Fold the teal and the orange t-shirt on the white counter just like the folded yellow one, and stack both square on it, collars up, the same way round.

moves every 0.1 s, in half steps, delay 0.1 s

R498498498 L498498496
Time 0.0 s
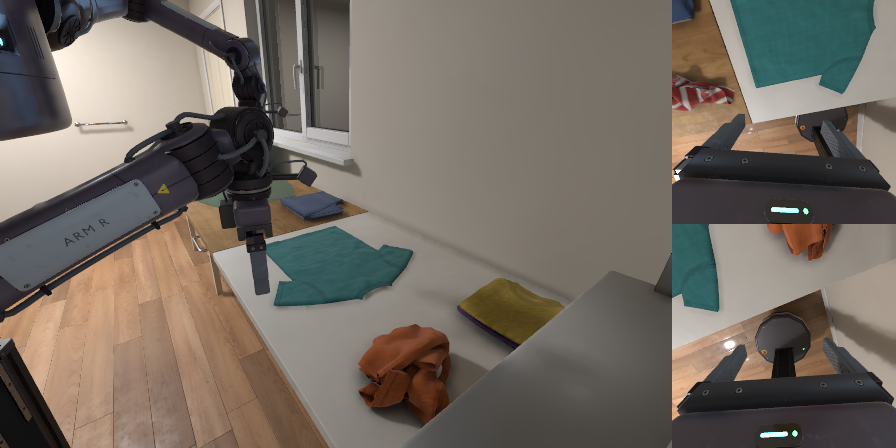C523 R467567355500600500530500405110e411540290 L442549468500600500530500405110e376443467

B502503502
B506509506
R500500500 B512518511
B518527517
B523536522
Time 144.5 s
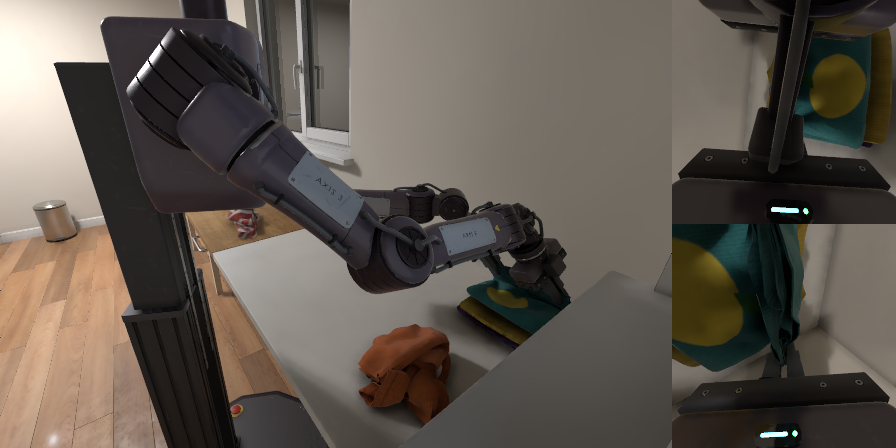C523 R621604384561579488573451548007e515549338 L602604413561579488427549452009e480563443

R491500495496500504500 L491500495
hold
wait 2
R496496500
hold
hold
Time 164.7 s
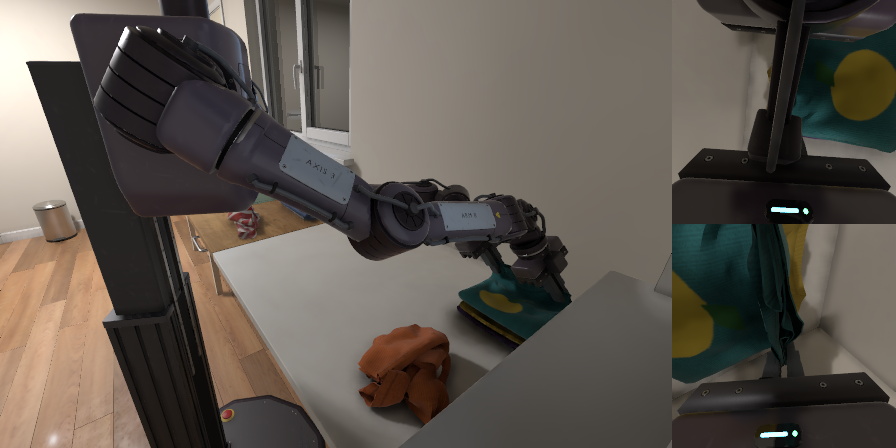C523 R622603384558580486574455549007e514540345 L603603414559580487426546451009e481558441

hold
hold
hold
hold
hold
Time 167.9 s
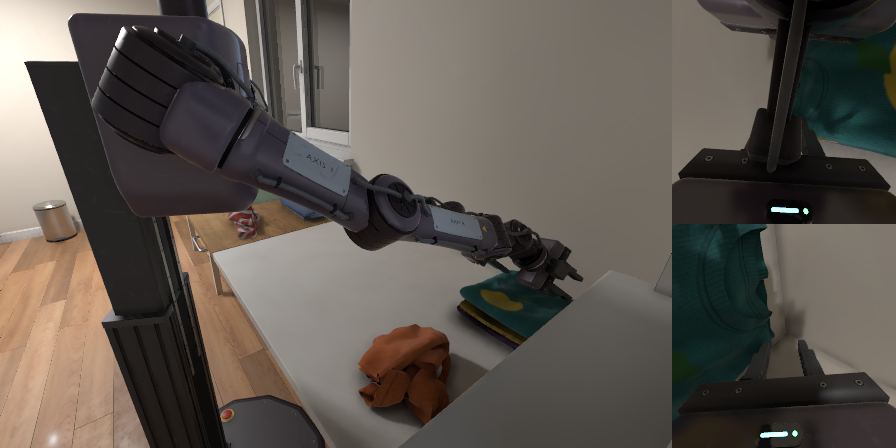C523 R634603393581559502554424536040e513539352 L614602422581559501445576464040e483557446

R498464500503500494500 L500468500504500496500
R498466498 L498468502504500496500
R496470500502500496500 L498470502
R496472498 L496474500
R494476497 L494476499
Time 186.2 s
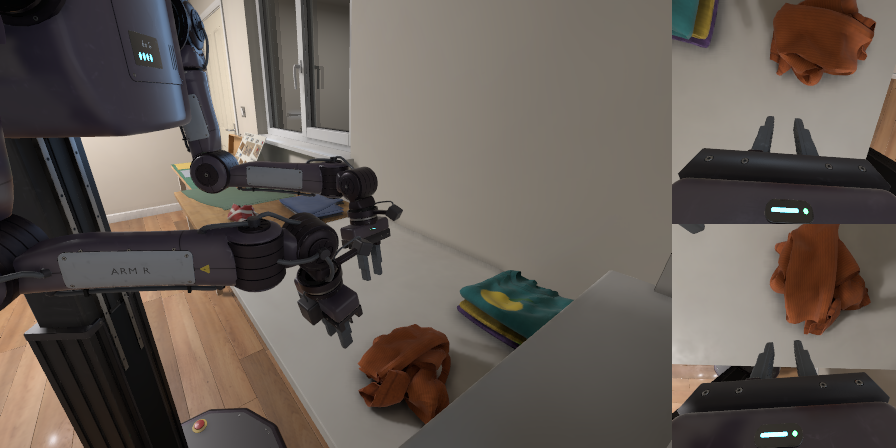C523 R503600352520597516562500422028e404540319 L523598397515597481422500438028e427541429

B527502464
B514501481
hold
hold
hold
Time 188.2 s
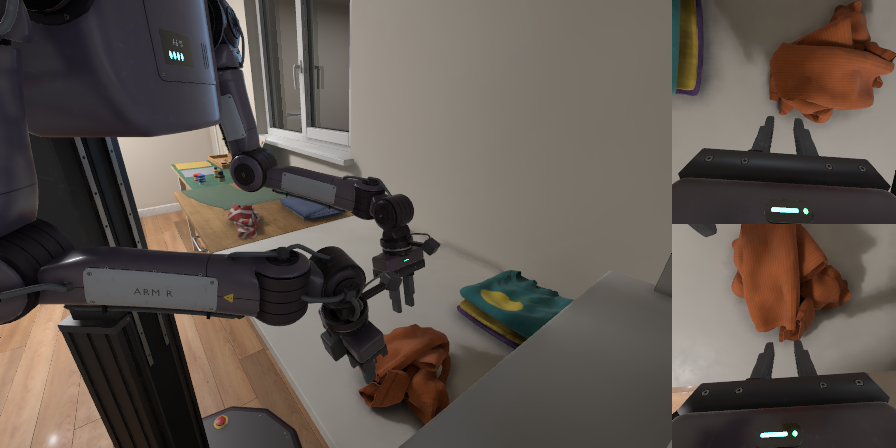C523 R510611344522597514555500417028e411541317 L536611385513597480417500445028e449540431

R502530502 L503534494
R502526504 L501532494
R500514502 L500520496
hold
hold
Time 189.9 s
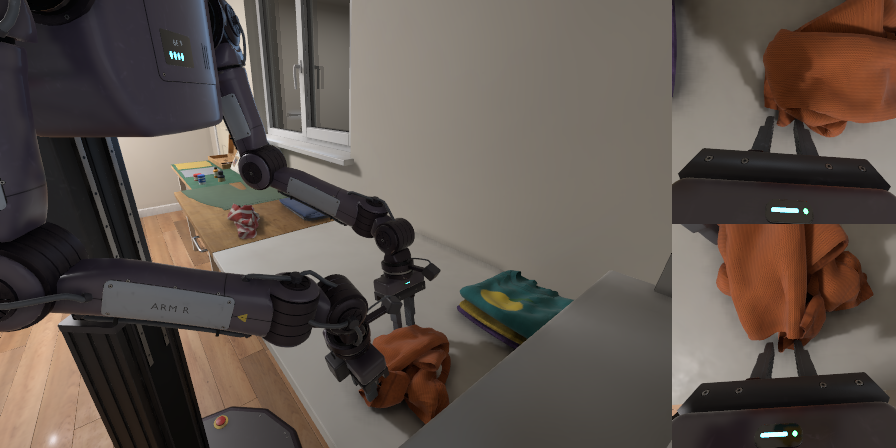C523 R511623345522597515555500417028e416541316 L537623383513597480417500445028e454539431

R498508500 L498506498
R498502500
hold
hold
hold
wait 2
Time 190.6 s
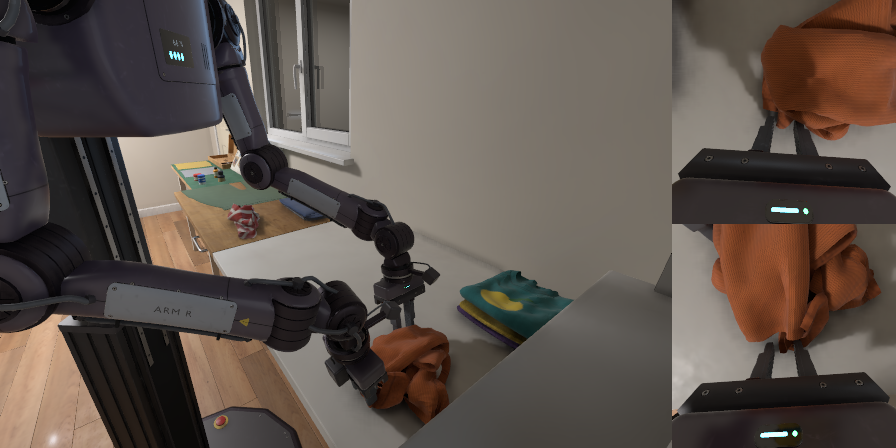C523 R511625345522597515555500417028e417541315 L537624383513597480417500445028e455539431

R498500500 L498500500
R498504502
R500504502 L500500500
R500504502
L498500500
R498504500 L498502500
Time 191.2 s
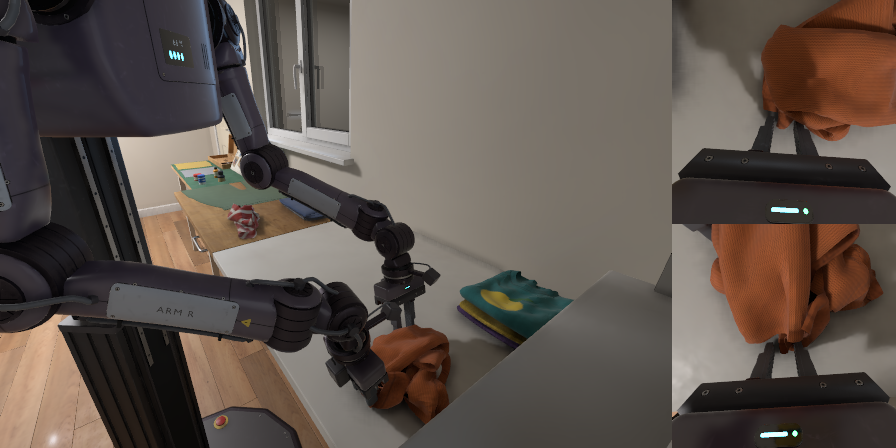C523 R512625346522597514555500417028e417541316 L537625383513597480417500445028e455539431

L498502500
hold
hold
R498504500500500502494 L498500500500500500494
R498502500
hold
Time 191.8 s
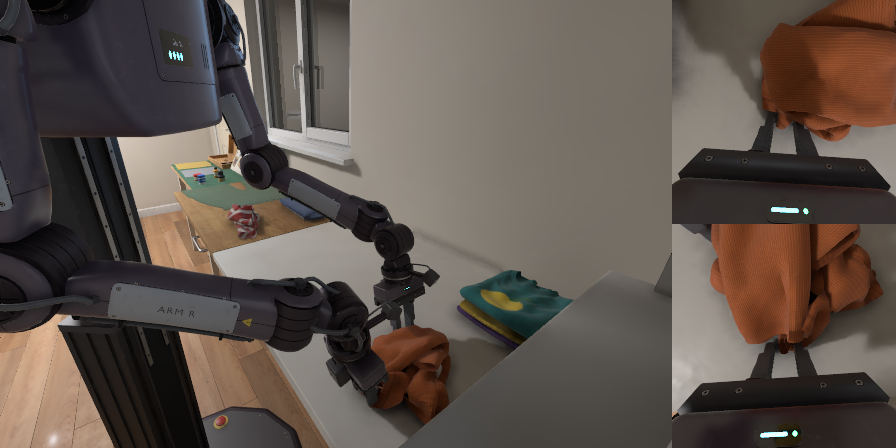C523 R512626346521597514555500417028e418542316 L537626383513597480417500445028e455539431

R496502500500500500500 L500498500
L500500500500500500494
R496502498500500500494
L498500498500500500494
R496502500500500500494 L498502498
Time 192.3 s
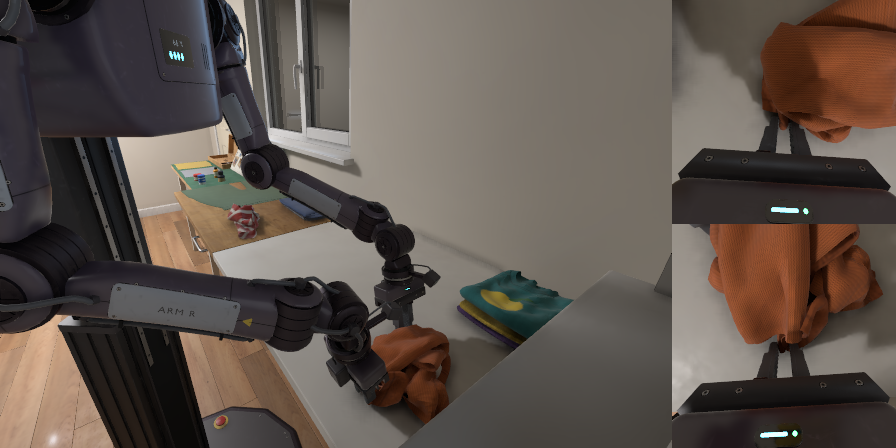C523 R512626346522597514555500417016e418542315 L537626383513597480417500445010e456539431

L498504500500500500497
R498504500500500500497 L498504500
L498504500500500500497
R498504500500500502497
hold
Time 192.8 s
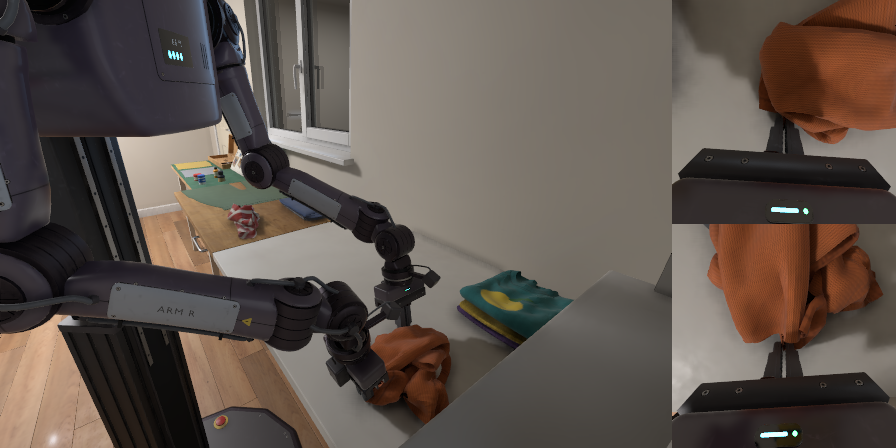C523 R512626346522597514555499417002e418541315 L537626383513597480417500445003e456538430

hold
L498502500
L498502500498500500504
R496504500500500500504
hold
hold
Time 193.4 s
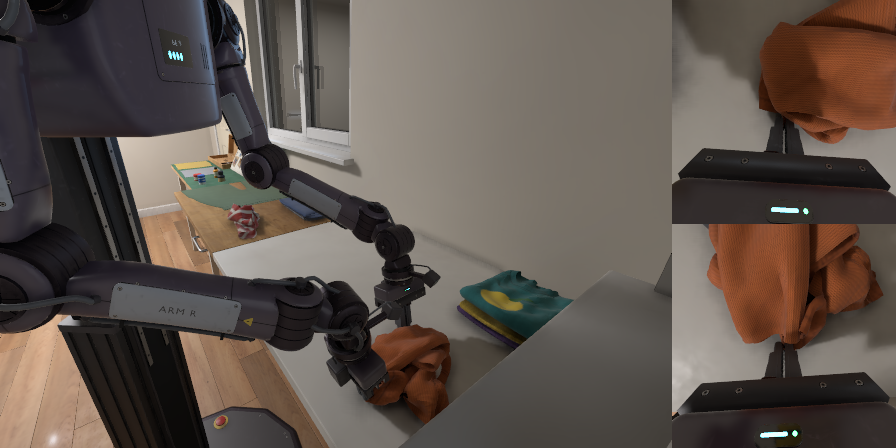C523 R512626346521597514556499417002e418542315 L537626383513597479417500445003e456539430

hold
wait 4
R492480499502500500490 L492478505500498500490
R488454499 L485452507
R490440501 L481438512502500498500
R488438501 L481438512
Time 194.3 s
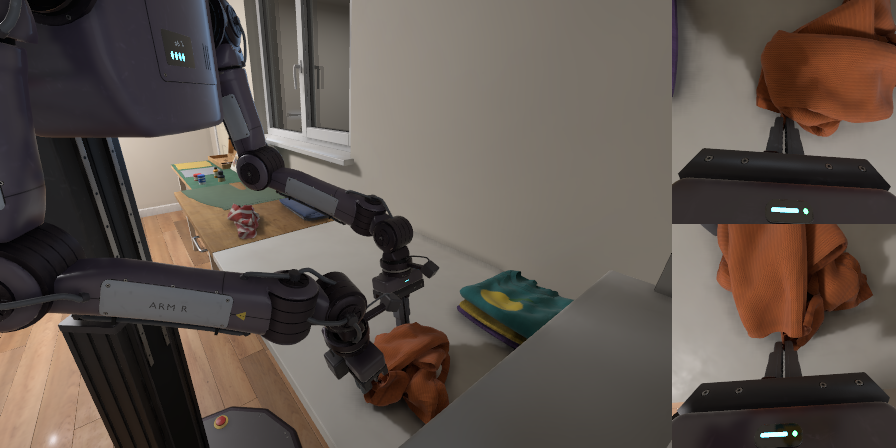C523 R511619346522597515556500417002e415541315 L536619383514597480417500444003e452540431

R492438501 L485440513
R498440500498498498500 L489440513502502500500
R504442500493492495500 L491442515505508493500
R506442499489486491500 L492442519511514485500
R508440499487484487500 L492440521513516483500
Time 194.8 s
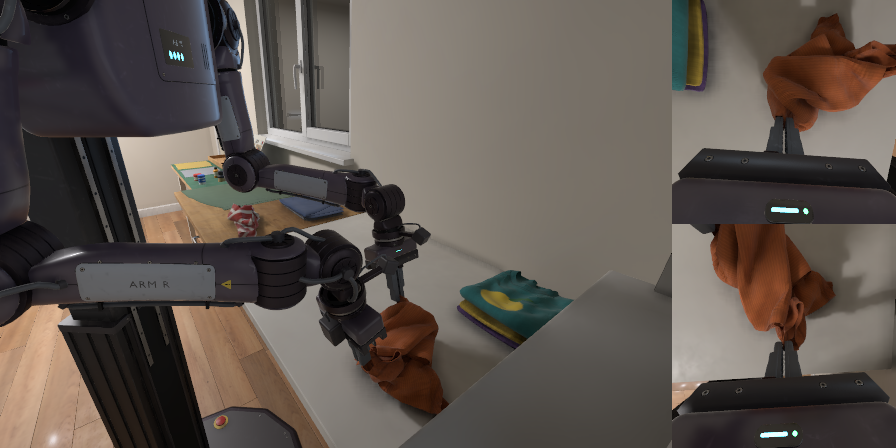C523 R510603346524596512559496419002e411540315 L532603387517597482415506448003e444541433

R508440501487484485500 L494440523513516483500
R510442503487484487500 L496442522513516483500
R514440505487484487500 L498440522513516483500
R518440504485484487500 L498440522513518483500
R518440504485484487500 L498442524515518483500
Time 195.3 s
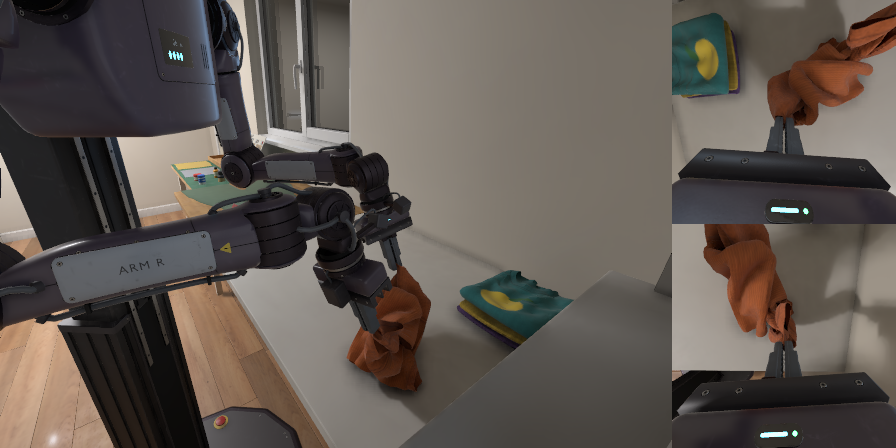C523 R513586346535594504569478431002e414539302 L532586393531594490411526463003e440541443

R519440506487484485500 L498440524515516483500
R517440507487484485500 L498440524513516483500
R516440505487484487500 L500440524513516483500
R518440504487484487500 L500440524513516483500
R518440504485484485500 L502440524511514483500
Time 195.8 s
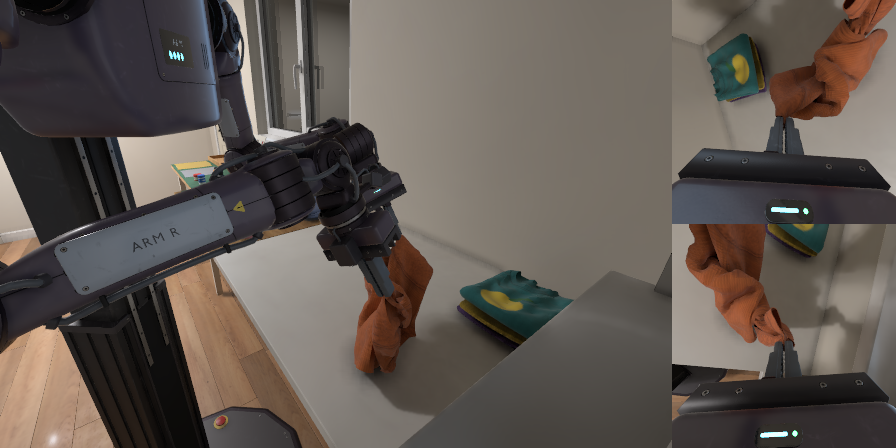C523 R519570348546589498574460446002e425537291 L532570400546589496412544482003e438539452

R518440502485482485500 L502440522509512483500
R518442500485482485500 L504440522508510481500
R518442500484482483500 L506440524506508481500
R522440498482480483500 L508438523504508482500
R524440498482480483500 L508440523504508482500
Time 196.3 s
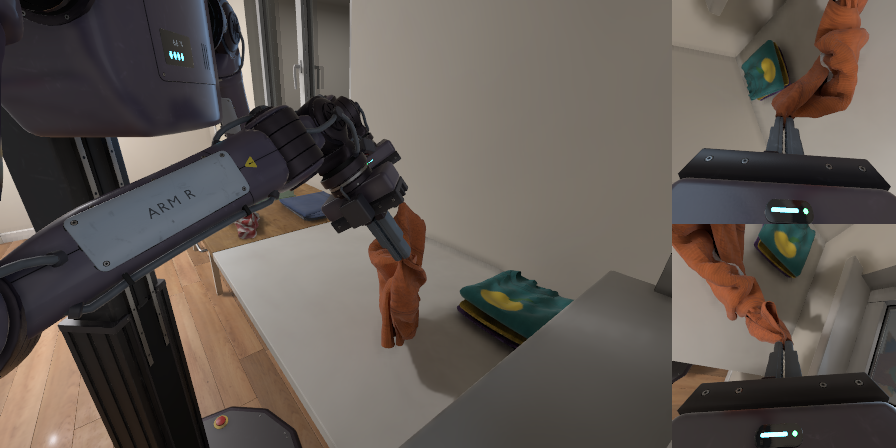C523 R525554348559580494575443466002e437532284 L534554407559580496420559495003e438536460

R524440498484482483500 L510440523506508481500
R524440496484480483500 L512440525506508481500
R526440496484480483500 L512440525504508482500
R524444496484482483500 L510442523504508482500
R512466497489490489500 L505464514
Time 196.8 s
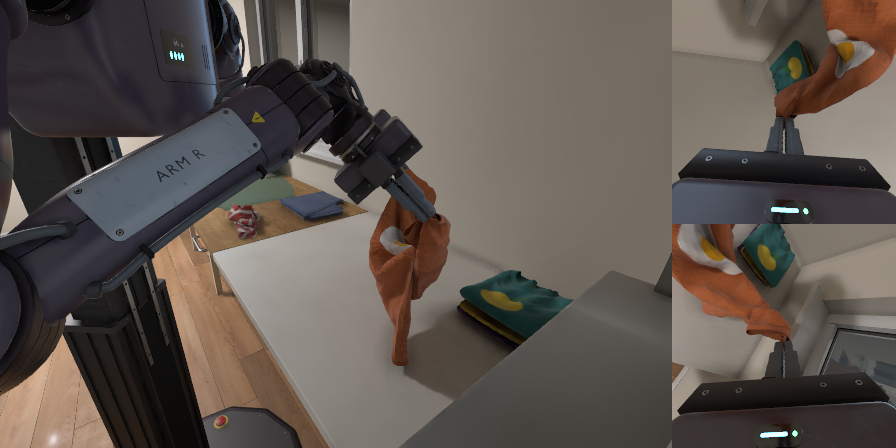C523 R532538347572569494569428490002e444528280 L537538413572569495431572503003e437534465

R502488500 L503486506502500496500
hold
hold
hold
hold
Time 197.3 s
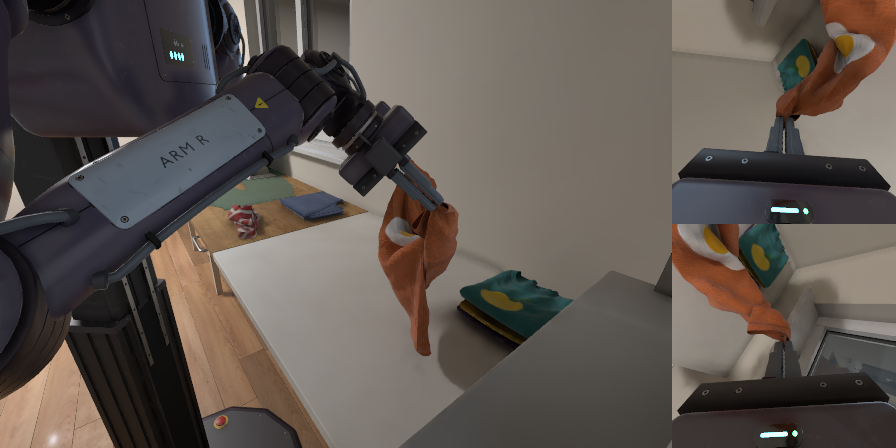C523 R533535347574567494567426494002e447526279 L538534415574567495434575505003e437533467

R496498498 L496498498
L496498498
hold
hold
hold
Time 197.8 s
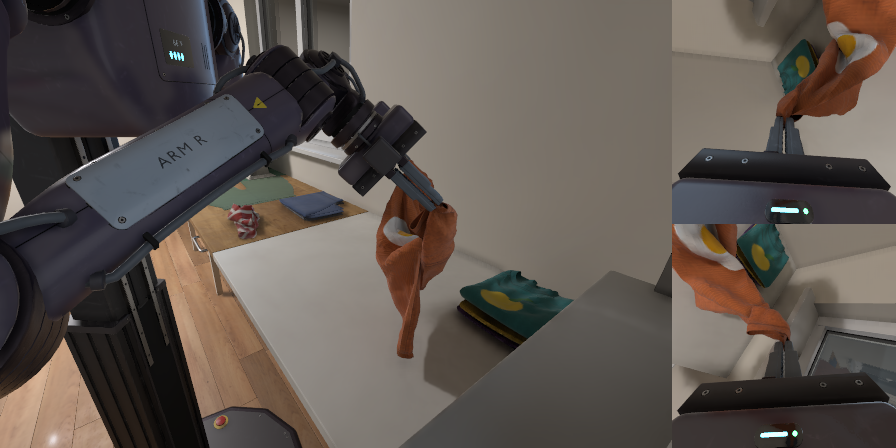C523 R533535347574567494567426494002e447526279 L538534414574567495434575505003e437533467

B499500502
B495500509
B489501521
R492498501 B483501535
L490496503 B477502546
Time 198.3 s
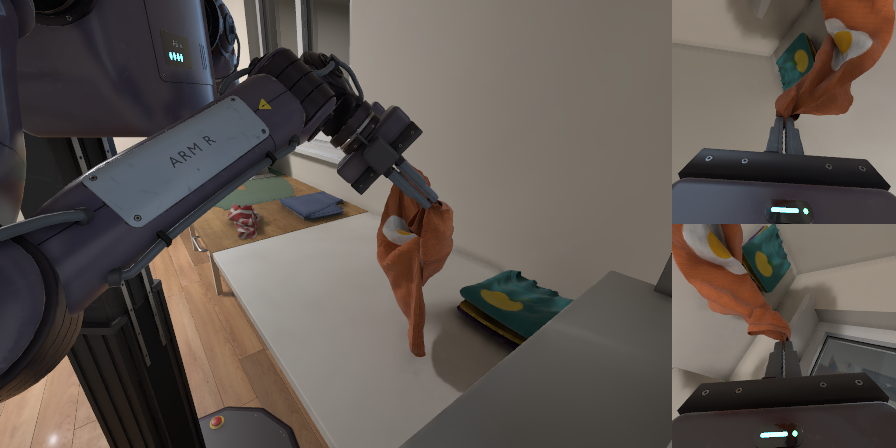C523 R532535352574567497567426497002e448526280 L534535420574567498433574502003e432533468

R492496503 B471502556
B467502563
B464501570
B462501573
B462501575
